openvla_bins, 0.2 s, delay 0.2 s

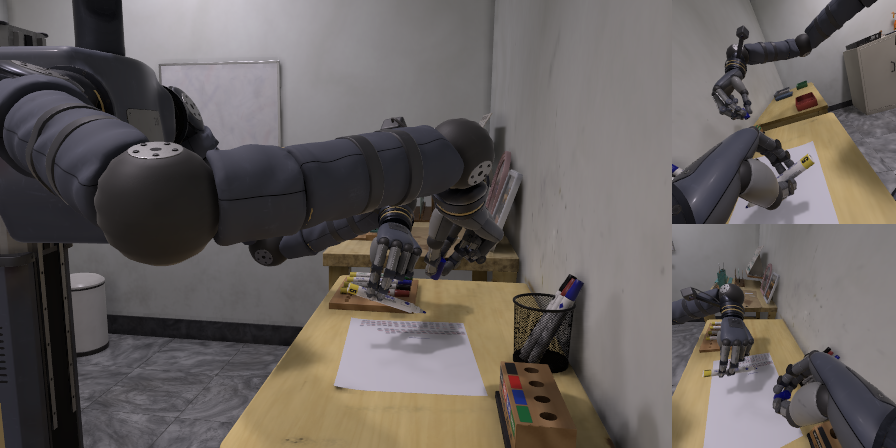R 138 55 770, -28 81 52, 71 -19 68, 4, tips 15 37 124, 24 55 125, 6 59 126, -10 43 56, -22 42 51. L 65 111 931, -27 93 -23, -13 21 97, 11, tips 15 -31 124, 23 -57 125, 6 -56 125, -10 -43 56, -22 -42 51. Base. Camera 354, 0 -99 -16

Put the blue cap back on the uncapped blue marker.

128 128 129 130 127 127 0 128 128 128 128 128 128 128 128 128 128 128 128 128 128 128 131 131 120 130 144 85 0 128 128 128 128 128 128 128 128 128 128 128 128 128 128 128 128 128 128
